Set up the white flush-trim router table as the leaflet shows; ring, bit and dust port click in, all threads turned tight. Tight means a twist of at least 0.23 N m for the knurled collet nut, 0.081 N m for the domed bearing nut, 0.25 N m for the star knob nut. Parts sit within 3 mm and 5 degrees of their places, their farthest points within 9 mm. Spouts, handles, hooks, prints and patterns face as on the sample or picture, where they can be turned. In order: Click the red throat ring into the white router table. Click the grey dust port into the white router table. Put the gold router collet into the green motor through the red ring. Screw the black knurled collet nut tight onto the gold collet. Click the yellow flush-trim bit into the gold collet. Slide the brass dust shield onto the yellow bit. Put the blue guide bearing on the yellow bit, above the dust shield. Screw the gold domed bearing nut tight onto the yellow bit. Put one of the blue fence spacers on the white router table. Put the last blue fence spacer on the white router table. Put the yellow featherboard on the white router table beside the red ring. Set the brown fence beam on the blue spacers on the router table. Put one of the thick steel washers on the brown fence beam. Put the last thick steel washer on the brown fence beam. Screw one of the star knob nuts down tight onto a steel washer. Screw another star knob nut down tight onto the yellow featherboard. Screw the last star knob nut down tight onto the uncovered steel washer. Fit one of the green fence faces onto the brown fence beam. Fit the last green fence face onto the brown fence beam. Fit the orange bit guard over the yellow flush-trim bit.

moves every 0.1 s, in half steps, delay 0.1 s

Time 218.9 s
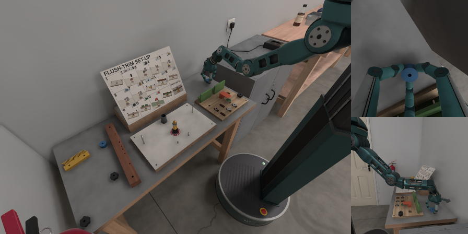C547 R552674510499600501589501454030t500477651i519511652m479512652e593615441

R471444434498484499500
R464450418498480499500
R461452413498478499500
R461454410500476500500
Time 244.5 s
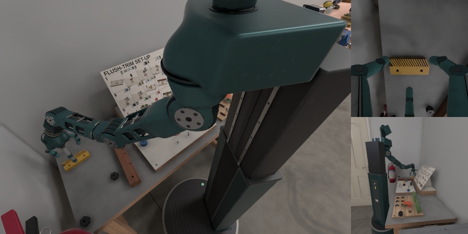C547 R360671359500600500597500525099t500442652i550529652m450529653e440617342

hold
hold
hold
R500512500
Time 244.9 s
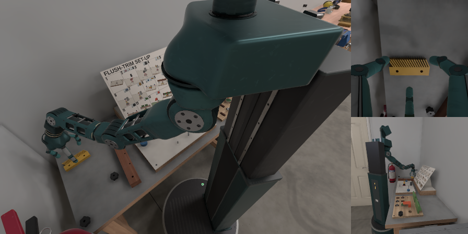C547 R361671359500600500597500525099t500442652i550529652m450529653e440617342

R500520500502500499500
R500516500
hold
hold
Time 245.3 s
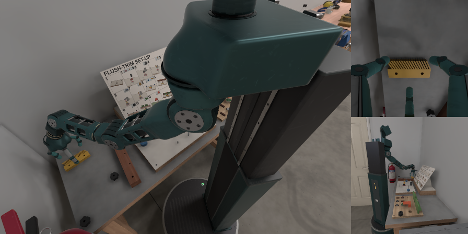C547 R361674359500600501597500525099t500442652i550529652m450529653e440617342

R500500500
R500502500
R500510500
R500520500
R500528500498500501500
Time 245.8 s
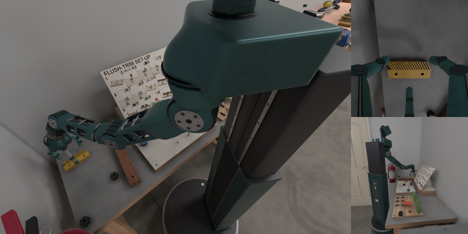C547 R361676359500600501597500525099t500442652i550529652m450529653e440617342

R500530500
R500526500
R500518500
R500510500
